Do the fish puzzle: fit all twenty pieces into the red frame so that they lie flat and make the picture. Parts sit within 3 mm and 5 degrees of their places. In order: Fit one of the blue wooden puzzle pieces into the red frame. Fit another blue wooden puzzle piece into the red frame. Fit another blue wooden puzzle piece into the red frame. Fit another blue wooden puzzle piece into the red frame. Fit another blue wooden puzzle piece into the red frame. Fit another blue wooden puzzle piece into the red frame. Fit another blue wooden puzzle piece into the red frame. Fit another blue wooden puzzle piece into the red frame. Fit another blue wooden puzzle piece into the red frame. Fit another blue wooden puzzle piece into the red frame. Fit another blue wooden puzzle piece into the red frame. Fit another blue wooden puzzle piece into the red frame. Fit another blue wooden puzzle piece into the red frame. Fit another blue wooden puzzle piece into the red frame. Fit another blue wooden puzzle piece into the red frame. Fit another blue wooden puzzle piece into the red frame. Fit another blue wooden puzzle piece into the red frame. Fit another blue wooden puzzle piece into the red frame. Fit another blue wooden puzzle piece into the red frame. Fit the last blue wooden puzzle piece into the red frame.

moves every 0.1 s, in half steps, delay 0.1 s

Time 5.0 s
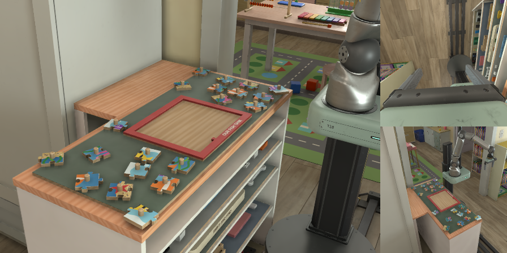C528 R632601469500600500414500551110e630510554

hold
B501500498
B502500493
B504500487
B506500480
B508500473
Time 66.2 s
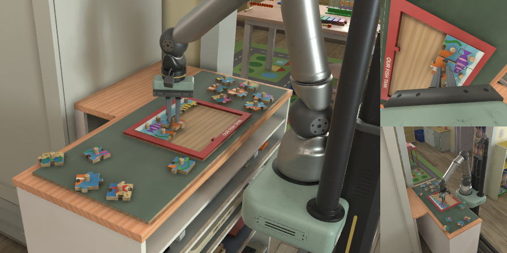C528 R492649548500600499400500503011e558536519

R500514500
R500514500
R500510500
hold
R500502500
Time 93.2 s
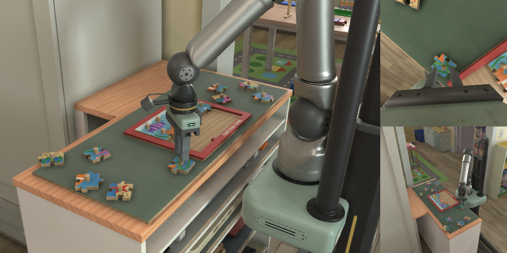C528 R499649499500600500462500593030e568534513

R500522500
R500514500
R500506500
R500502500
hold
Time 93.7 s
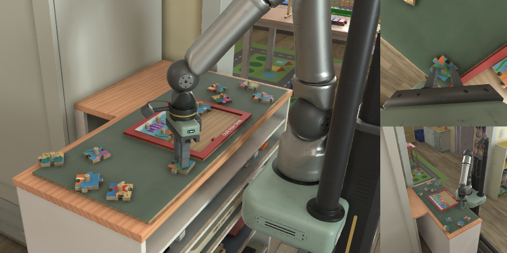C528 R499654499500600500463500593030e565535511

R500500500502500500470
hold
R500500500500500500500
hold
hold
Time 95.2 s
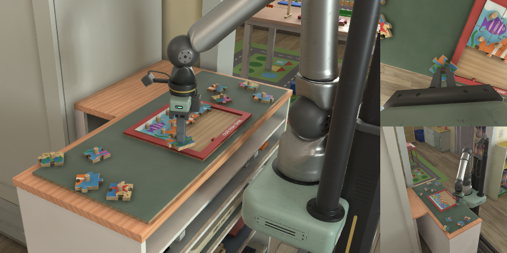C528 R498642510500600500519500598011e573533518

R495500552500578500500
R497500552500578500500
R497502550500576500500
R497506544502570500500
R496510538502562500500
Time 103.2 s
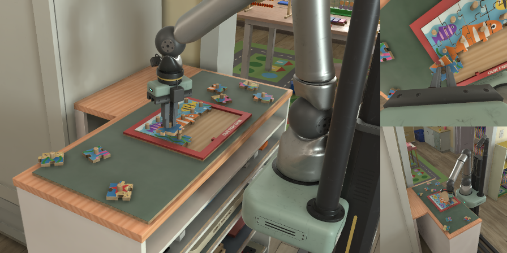C528 R494642531499600500585501552011e569534518

R553510557500518498500
R538518540502514498500
R524522525502510500500
R511520513500506500500
R504518506
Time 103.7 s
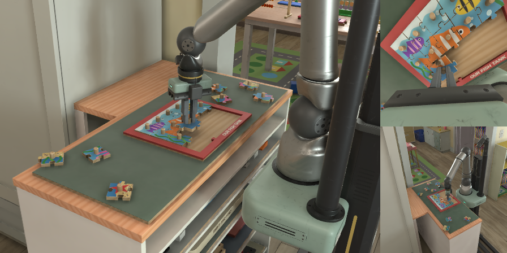C528 R503646541499600500591500542011e574533521

R502514502
R500508500
hold
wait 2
R500502500
R500506500
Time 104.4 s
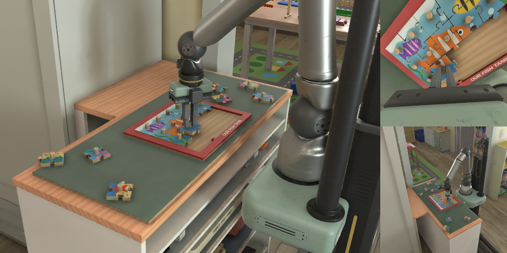C528 R503649541500600500591500541011e571533521

R500512500
R500514500
R498512500
R498508500
R500506500
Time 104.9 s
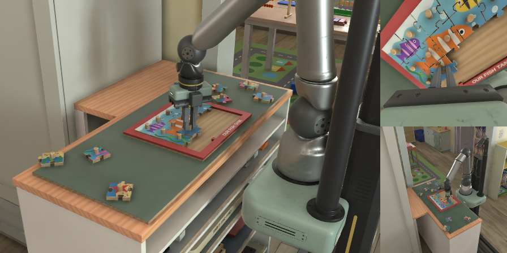C528 R503652541500600500591500541011e569534520

hold
hold
R500500500500500500519
hold
hold
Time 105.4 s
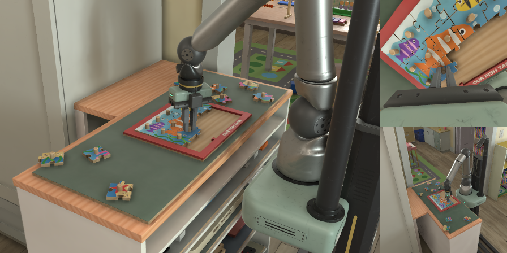C528 R503652541500600500591500541030e568534520

hold
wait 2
R502482504
R503468510500498500500
R508466530500494500500
R515470551500490500500
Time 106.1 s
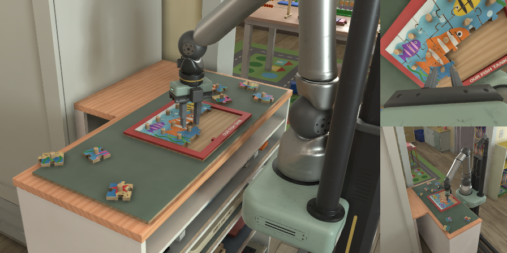C528 R504647544500600500590500543030e573533522

R523478577500486500500
R528490599500482500500
R531498610500480500500
R533498614502480500500
R533500618502480498500e444508501
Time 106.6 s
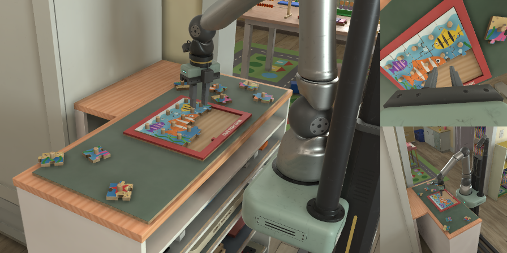C528 R512644571499600500582501558030e570534524

R533500618500480498500e428512506
R533500618502480500500e427516520
R535500620502480500500
R533502618500480500500
R531504614500480500500
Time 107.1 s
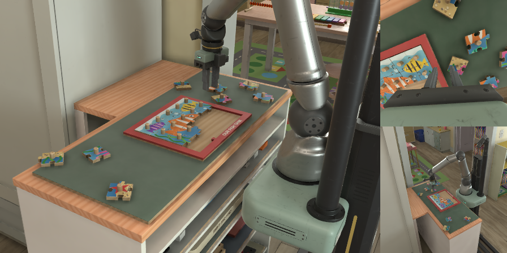C528 R521644601500600500571500571030e554537529

R528508601502482500500
R523512583502486500500
R517516555502492500500
R510520533502496500500
R503516516
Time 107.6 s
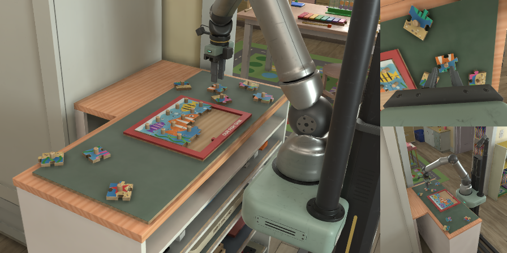C528 R528648624500600500561500579030e542546546

R500512506
R500506500500500500500
hold
hold
hold
R500512500
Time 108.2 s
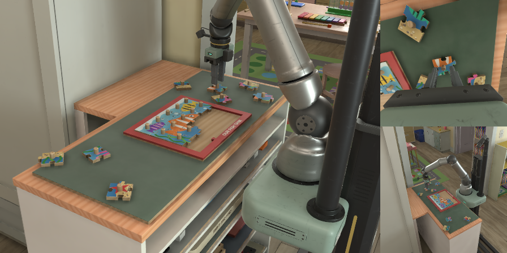C528 R528649625500600500561500579030e541546547

R500522500
R500520500
R500514498
R500508498
hold
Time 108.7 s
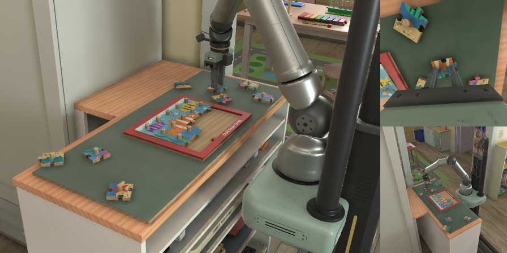C528 R528653625500600500561500579030e540548548

hold
R500500500500500500470
hold
hold
hold
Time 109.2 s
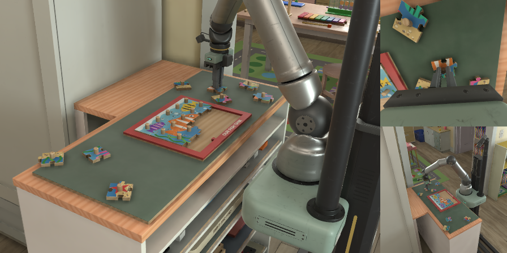C528 R528654624500600500561500579011e540548548

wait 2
R500484500e499498490
R500466496
R495454480
R492454464
R486466441
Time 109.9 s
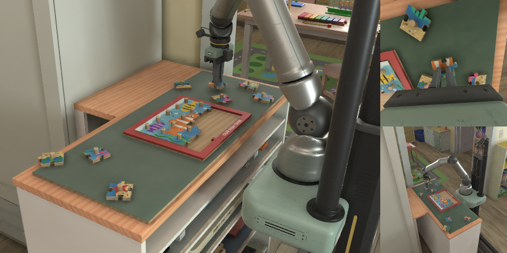C528 R527647623500600500561500579011e542545544

R481480423
R478490407
R478496399
R476500397
R476500395
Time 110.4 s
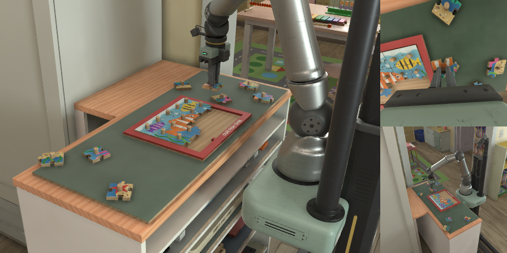C528 R521642598500600501561500579011e560536528

R476500397
R476500397498502500500
R474500397
R476500397
R479506409
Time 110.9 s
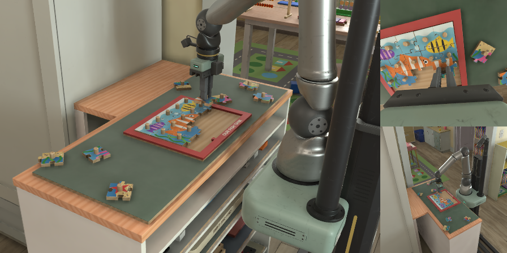C528 R515642572500600500561500579011e574533524

R483512425
R489516447
R492520466500500500500
R495522484
R498518494
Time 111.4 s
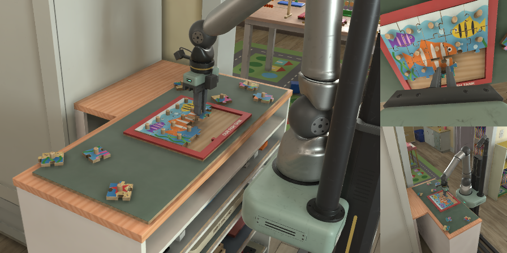C528 R511646553500600500561500579011e576533523

R500512498
R500508500
hold
hold
hold
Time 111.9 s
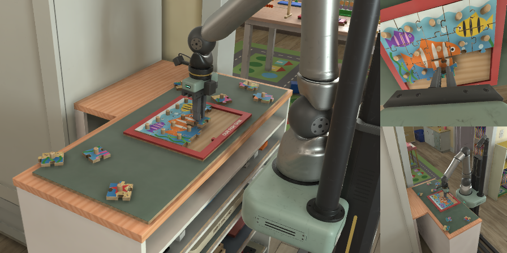C528 R510649553500600500562500579011e574533523

R500502500
R500506500
R500512500
R500516500
R500514500
R500508500
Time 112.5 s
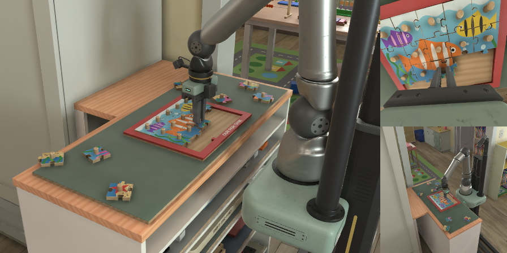C528 R510652553500600500562500579011e571534522

R500504500
hold
hold
R500500500500500500519
hold
hold
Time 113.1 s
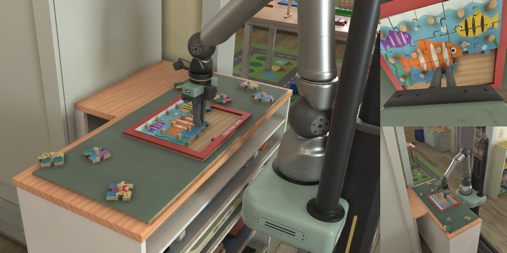C528 R510652553500600500562500579016e571534522

hold
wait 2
R502484502500498500500
R506468508500496500500
R519464519500494500500
R534470534500490500500
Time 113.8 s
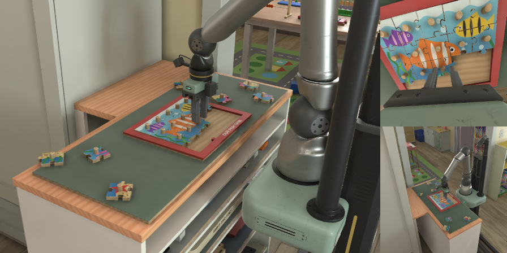C528 R512648554500600500560500580030e577533524

R551480551500484500500
R564490564500480500500e547502517
R572496572500478500500e543502517
R577500576500476500500e535502512
R579500577500476498500
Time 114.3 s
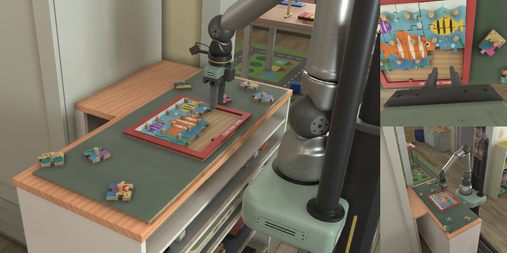C528 R528644570499600500545501589030e590534527

R579500579502478498500
R577500580502478500500
R575500578502478500500
R566500568502480498500
R556502559500484498500
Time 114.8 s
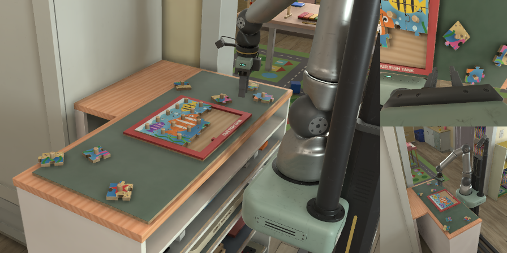C528 R548644589499600500526501596030e590534528

R551502553500486500500
R549504553502486500500
R549510551502486498500
R536518540502490498500
R524520525500494500500
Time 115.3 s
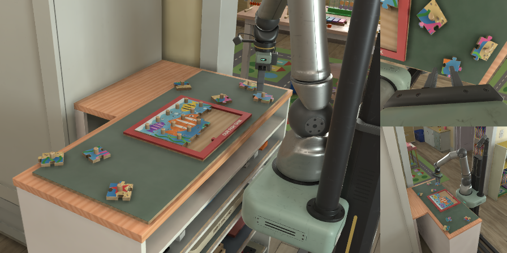C528 R564646605500600500512500599030e562536532

R511518511
R504514504
R502506500502500500500
hold
hold
